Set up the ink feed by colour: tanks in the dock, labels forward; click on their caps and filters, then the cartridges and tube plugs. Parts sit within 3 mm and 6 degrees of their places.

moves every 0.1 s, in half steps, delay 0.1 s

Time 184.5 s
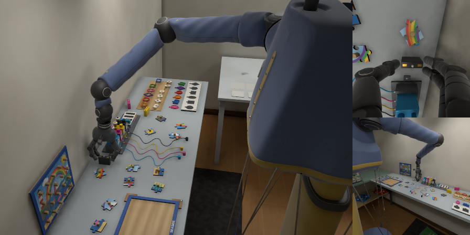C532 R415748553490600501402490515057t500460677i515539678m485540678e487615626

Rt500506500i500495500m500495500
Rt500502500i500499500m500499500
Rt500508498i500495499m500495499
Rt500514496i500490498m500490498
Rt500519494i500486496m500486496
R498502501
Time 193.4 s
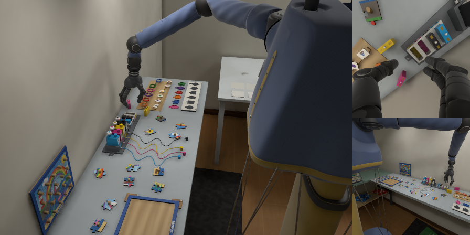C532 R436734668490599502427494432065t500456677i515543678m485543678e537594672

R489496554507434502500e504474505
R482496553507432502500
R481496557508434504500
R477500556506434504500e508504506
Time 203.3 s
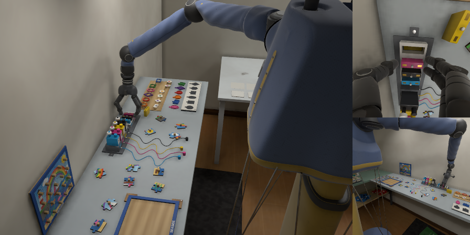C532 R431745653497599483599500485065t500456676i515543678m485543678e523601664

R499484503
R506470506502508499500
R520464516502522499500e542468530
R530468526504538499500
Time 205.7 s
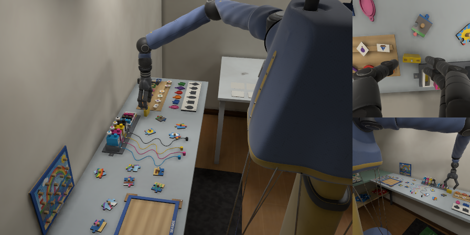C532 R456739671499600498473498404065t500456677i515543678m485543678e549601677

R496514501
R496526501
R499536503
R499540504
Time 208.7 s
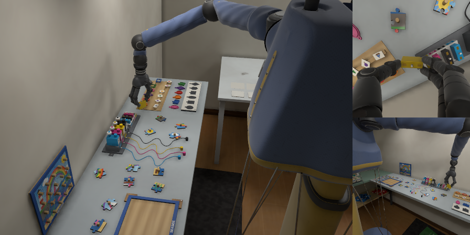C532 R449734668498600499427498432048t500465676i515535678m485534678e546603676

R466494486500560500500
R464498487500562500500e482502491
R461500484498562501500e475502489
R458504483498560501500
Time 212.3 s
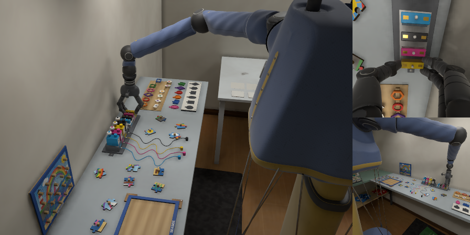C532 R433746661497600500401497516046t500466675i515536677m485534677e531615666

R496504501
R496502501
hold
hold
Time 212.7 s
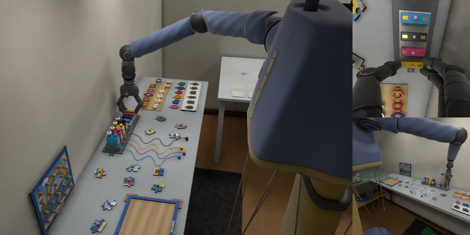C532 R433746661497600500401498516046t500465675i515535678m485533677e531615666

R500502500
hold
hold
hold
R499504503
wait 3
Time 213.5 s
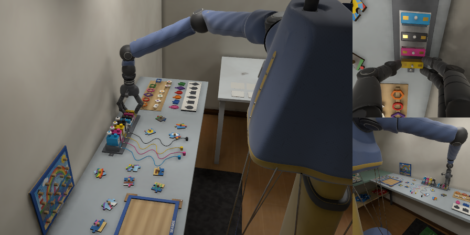C532 R433746660497600500401497516048t500465676i515536678m485534678e531615667

Rt500519495i500483497m500486497
Rt500506499i500495499m500496499
Rt500499500i500501500m500501500
Rt500498500i500502500m500502500
Rt500497500i500503500m500503500
Rt500496500i500504500m500504500
Rt500492500i500506500m500508500
Rm500508500
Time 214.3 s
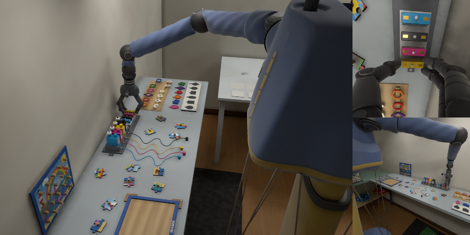C532 R433746661497600500401497516055t500461676i515540678m485538678e531615667

Rt500496501i500502500m500505500
Rm500501500
R498500501
R496484501
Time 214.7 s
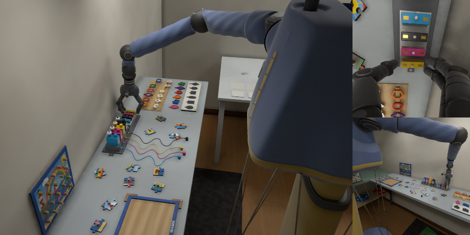C532 R433746660497600500401497516065t500456677i515544678m485544678e531615667

R499466503
R509454501
R519456500
R515474501
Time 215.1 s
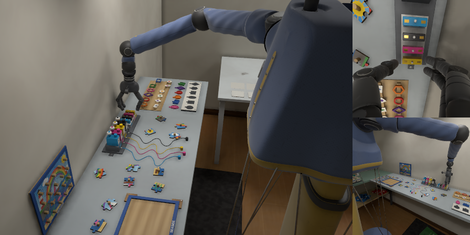C532 R434737660497600500401497515065t500456677i515544678m485543678e535610670

hold
R496506501
hold
hold
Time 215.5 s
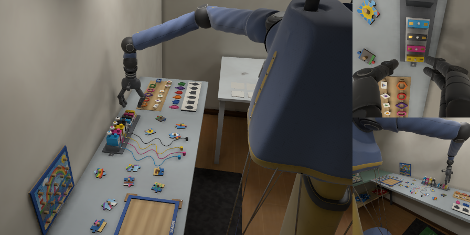C532 R436735660497600500401497515065t500456677i515544678m485543678e536610670

hold
R501504504
hold
R499504503
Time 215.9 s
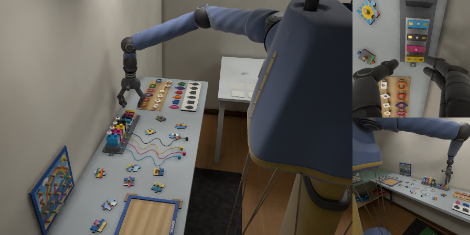C532 R436735660497600500401497516065t500456677i515544678m485543678e536610670

hold
hold
R500504500t500501500i500499500
R508504491t500509500i500491500m500491500
R519506476502500499500t500512500i500488500m500488500
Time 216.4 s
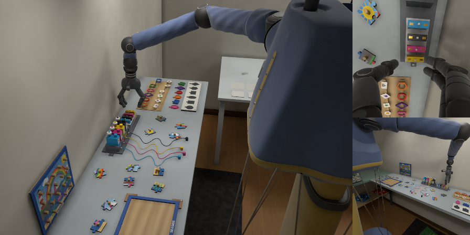C532 R436735659497600500401497516061t500458677i515542678m485542678e537610670

R536506452t500512500i500488500m500488500
R551506432502498499500t500513500i500488500m500488500e541490520
R560506421503498501500t500512500i500488500m500488500e541490520
R563508417503498501500t500506500i500489500m500489500e533492516
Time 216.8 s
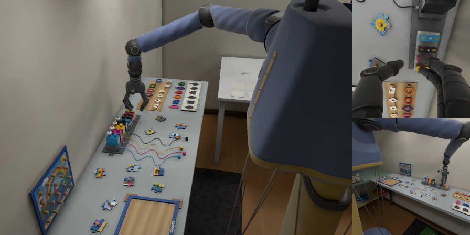C532 R446735646497600503401496515030t500474677i515527678m485527678e543609674

R564510415502496499500t500505500i500494500m500495500e530498513
R562508416502496499500t500501500i500499500m500500499
R562506416t500507498i500496499m500497499
R562508416502498499500t500501500i500499500m500498501
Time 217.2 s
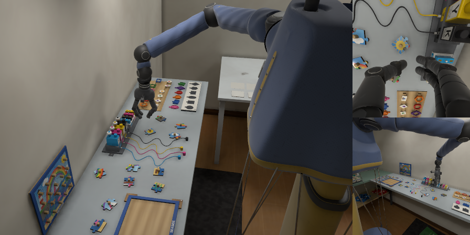C532 R459736630496600505401495513021t500478677i515521678m485522677e547609675

R565508417502496499500t500505498i500495498m500497499
R565508417502496499500t500498501i500500501m500499501
R562506416502496499500i500501500e490504495
R562508416504496499500e478506491
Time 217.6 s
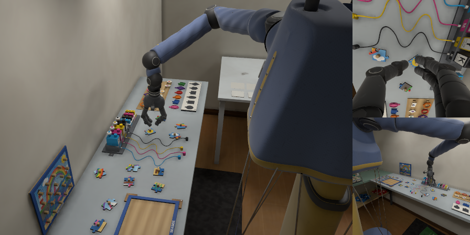C532 R474736609495600507401494510016t500480676i515519678m485520678e547612675

R562506416i500501500e475512487
R565508417502498499500e471516484
R563506417503498501500e454504477
R562508416503496501500e431490466
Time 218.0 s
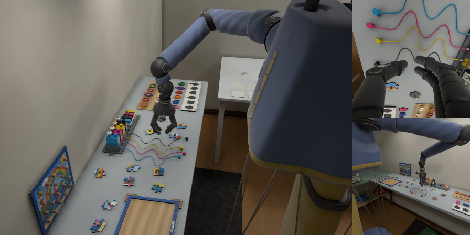C532 R488737591494599510401493508018t500479677i515520678m485519678e540614671

R562512416502496499500e416484457
R561516418502498499500e416500452
R558528423502498499500e410510442
R553538433e410512435
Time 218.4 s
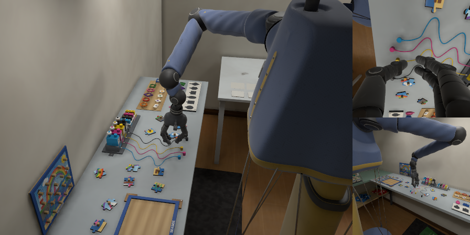C532 R501740573493599512400492506018t500479677i515520678m485519678e523614662

R534540457
R516536480499500498500
R505522496
R501510502
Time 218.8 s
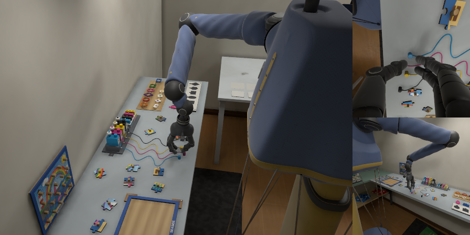C532 R506747567494599513400493505018t500479677i515520678m485519678e516618656

hold
hold
hold
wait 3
R499510503500498500500
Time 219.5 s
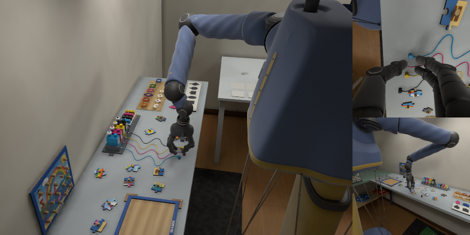C532 R506747567494599513400493505018t500479677i515520678m485519678e516618656

R501516502500496500500
R501524502500496500500
R499528503
R497524503
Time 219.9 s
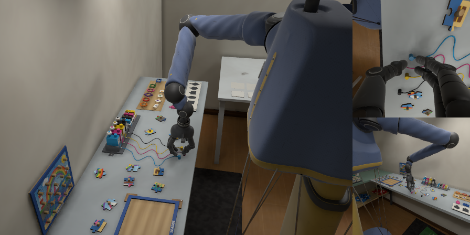C532 R507750567493599513400493503018t500479677i515520678m485519678e517621656

R499518503
hold
hold
Ri500499500
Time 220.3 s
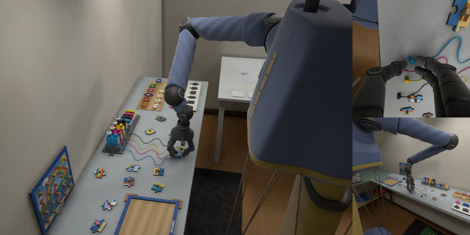C532 R507752567493599513400493503018t500479677i515520678m485519678e517622656

hold
Rt500505500i500496500m500495500
Ri500495500m500494500
Rt500506500i500495500m500494500
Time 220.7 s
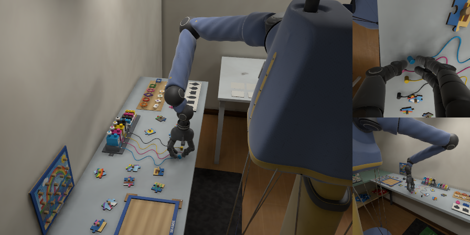C532 R506752567493599513400493503014t500481677i515518678m485517679e517622656

Rt500506500i500495500m500494500
Rt500500499i500494500m500494500
Rt500499499i500499499m500494499
Rm500494499
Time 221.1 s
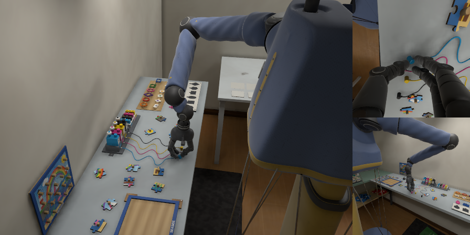C532 R506752567493599513400493503007t500484677i515516680m485510679e517622656

Rm500494500
hold
Rt500506498i500494498m500497498
Rt500517493i500486495m500490494
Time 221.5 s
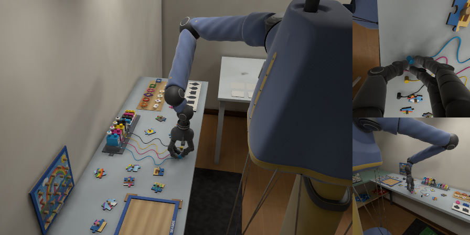C532 R507752567493599513400493503005t500483677i515516678m485504678e517622656

Rt500517493i500485495m500490494
R499502503t500514494i500486495m500493497
R499490503t500513494
R497474503i500485494
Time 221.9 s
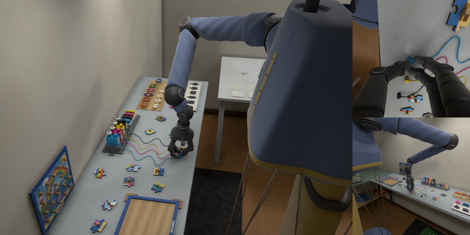C532 R507752567493599513400493503000t500487675i515516679m485499675e517622656

R495444504m500495497e487458500
R491420510498502501500e494438508
R478404522499502503500t500515493i500483494m500493497e506426517
R467406534499504503500t500518491i500481492m500491495e519426525
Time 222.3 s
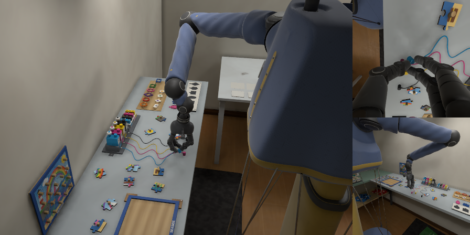C532 R505738568492599512400492504000t500487675i515516679m485499675e519610660

R450416551499504503500t500521489i500478491m500489494e536430532
R437436564499504503500t500524487i500476489m500487492e549440538
R424460574499504503500t500527485i500473488m500485491e555458538
R420482580497504503500t500528484i500472487m500484491e558470533
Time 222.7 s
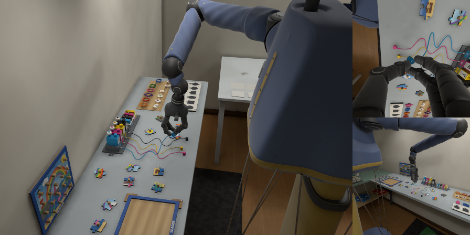C532 R496723577490599511401490506000t500488675i515516679m485498674e527600666

R416496583497504505500
R416504583498504507500i500471486m500483490
R416508583500506506500
R416506583499506504500e526492514
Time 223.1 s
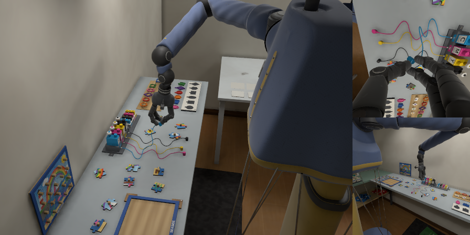C532 R479720594488599510401487509000t500489675i515516679m485498674e538596673

R416506583498504507500e525488511
R416506583498504507500
R417504585498504507500
R416506583498504507500
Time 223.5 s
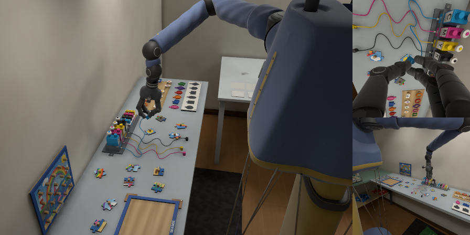C532 R460721613484598509402483514000t500489675i515516679m485497674e543595675

R418510583500504506500
R418512583500504506500e495498497
R418522581499504504500e488500496
R421536578499504504500e483506493
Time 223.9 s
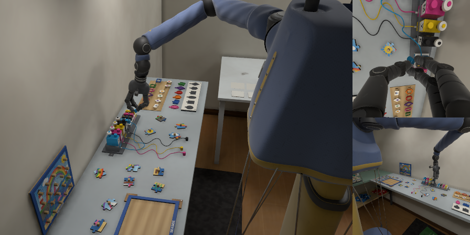C532 R445722628482598508403481516000t500489675i515516679m485497674e542596675

R437556564499502504500
R453566548499502504500
R474562528
R489546510
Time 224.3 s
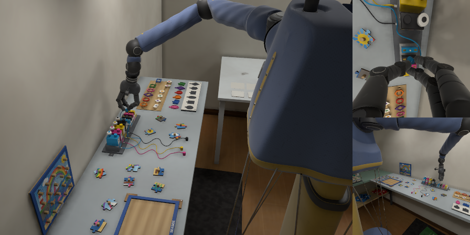C532 R431731642480598508404479518000t500489675i515516679m485497674e537600672

R497526503
hold
hold
hold
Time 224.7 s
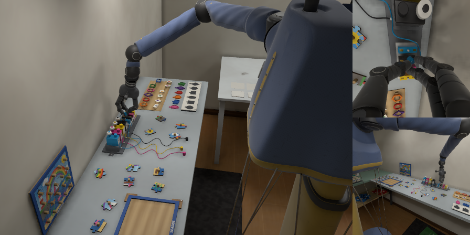C532 R430736643479597508404478518000t500489675i515516679m485497674e536603671

hold
hold
R498506501
hold
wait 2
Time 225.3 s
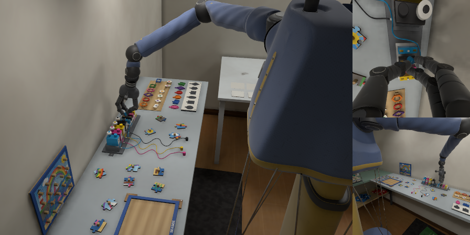C532 R430737643479597508404478518000t500489675i515516679m485497674e535603671

R499506490505500509500
R499510477510500516500e515496508
R499512477508500512500e508498504
R497512486
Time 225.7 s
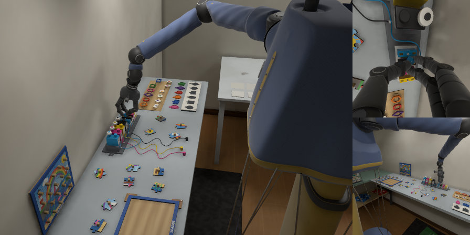C532 R429737639472595513406470517000t500489675i515516679m485497674e537603671

R498516494
R498516501
R499514503
R501512502
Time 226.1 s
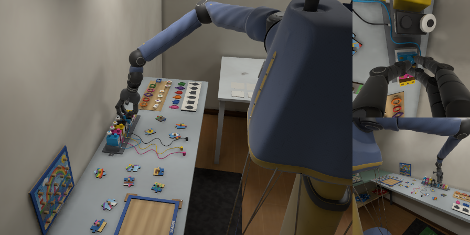C532 R429739638472595513406470517000t500489675i515516679m485497674e536604671

R503512501
R504512501
R506510498
R506510500499494498500
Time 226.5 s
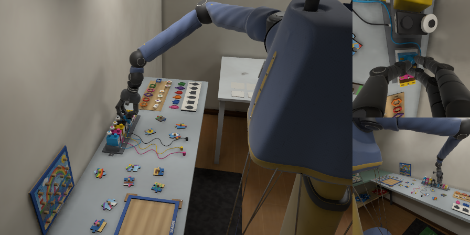C532 R430740638471595513406469517000t500490674i515517679m485497674e536605671

R505514503499468498500
R504516505499442498500e526486514
R502516506499426498500
R500518506499426496500
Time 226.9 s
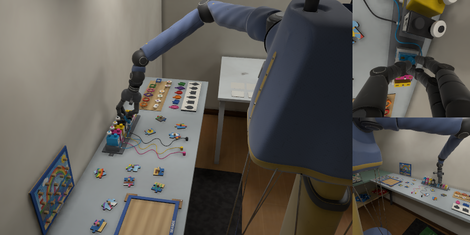C532 R429740638468595503406469484000t500490674i515518679m485498674e540603673

R501518504499452498500
hold
hold
hold
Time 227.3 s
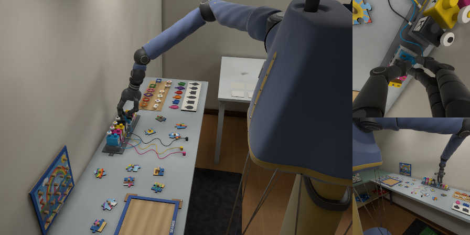C532 R429740638468595496412469465000t500491674i515518679m485498674e541602674

R504508501499530498500
R506502500499560498500e490498495
R506496498501574497500
R505492496501572497500
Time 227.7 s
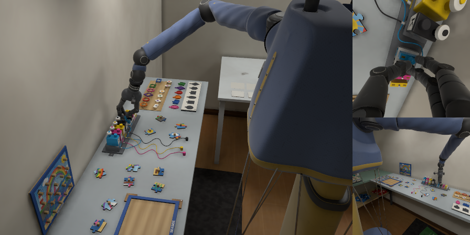C532 R430739638469595506405469497000t500490674i515518679m485498674e539603673

R504494501500548500500
R502496506
R502498512
R499498515501500497500
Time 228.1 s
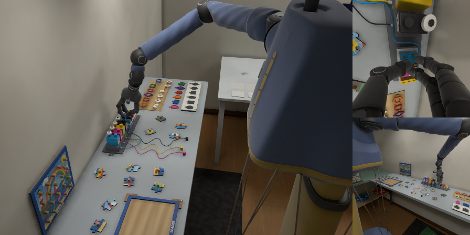C532 R431737639471595513406469517000t500490674i515517679m485498674e539603672

R499500517
R499500515
R501502515
R499504511
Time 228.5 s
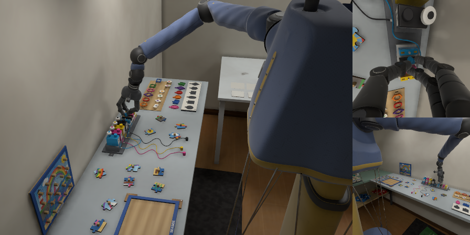C532 R431736641472595513406470517000t500490674i515517679m485498674e539603673

hold
hold
R499504503
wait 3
R495508491503500509500
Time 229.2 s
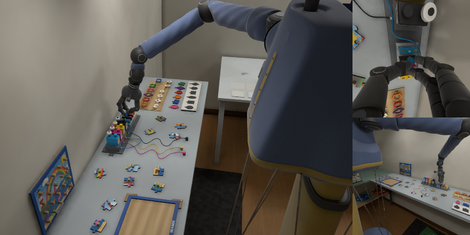C532 R431736642472595513406470517000t500490674i515517679m485498674e539603673

R493510479508500516500
R495514479506500513500
R494512487
R494514496e495496497
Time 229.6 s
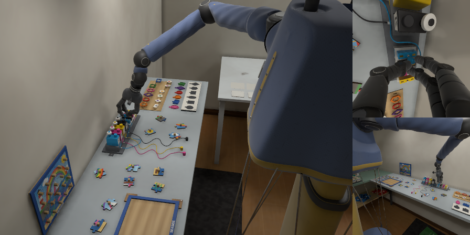C532 R430738638465592517409462516000t500490674i515517679m485498674e540605673

R498514501
R499514503
R501514502
hold
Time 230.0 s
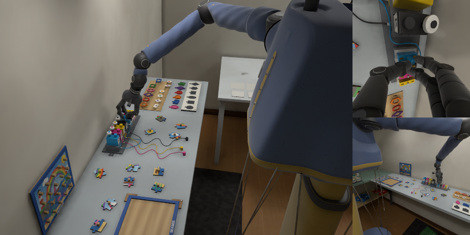C532 R430740638465592517409462516000t500490674i515517679m485498674e539605672

R503510501
R504510501
R504510501500494500500
R503512503499468498500
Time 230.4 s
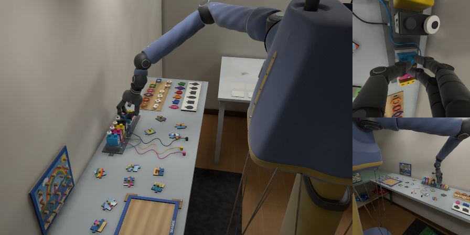C532 R430740638464592516409462515000t500490674i515518679m485498674e540605673

R502514506499440498500
R501516508499426498500e538484519
R501518508499428498500e525484513
R500518506499452498500
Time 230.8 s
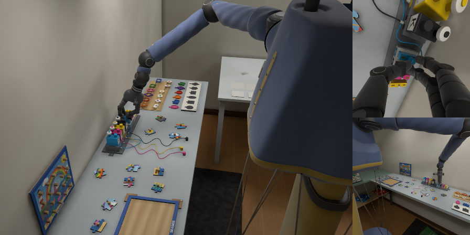C532 R429740638460592499412462472000t500491674i515518679m485498674e546603676

hold
hold
hold
R504508501499530498500
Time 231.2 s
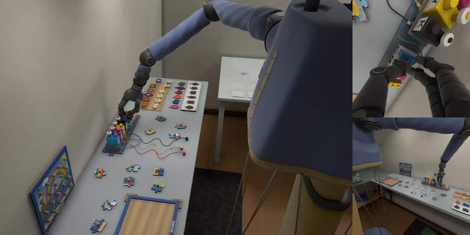C532 R429740638460592495415461465000t500491674i515518679m485498674e547603676

R506502498499562498500
R505496496502576499500e475502489
R505492496502572499500
R503492501502546499500
